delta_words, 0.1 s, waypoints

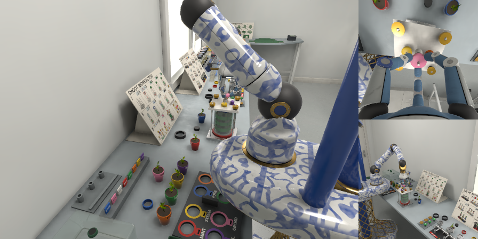R 210 372 922, 0 100 0, 62 0 79, 29, tips 0 -22 146, 20 11 146, -19 11 146. Base. Camera 602, -1 48 88, 100 2 0

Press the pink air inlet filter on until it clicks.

R down 1 tipaway 0 close 15t500527484i466481475m534482475 B500501500
